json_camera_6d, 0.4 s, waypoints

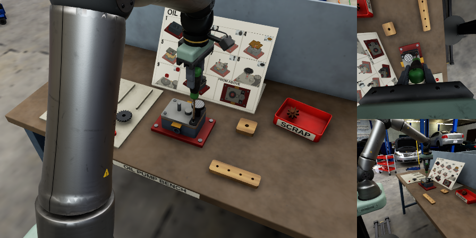R 45 -108 816, 1 71 70, -55 59 -59, 33. Camera 741, -1 -71 -70
{"arm": {"position": [0.045, -0.108, 0.816], "rotation": [0.833, 0.382, -0.400, -0.553, 0.590, -0.588], "gripper": 0.033}}

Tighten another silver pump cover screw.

{"arm": {"position": [0.045, -0.106, 0.817], "rotation": [0.060, 0.700, -0.712, -0.998, 0.055, -0.030], "gripper": 0.001}}
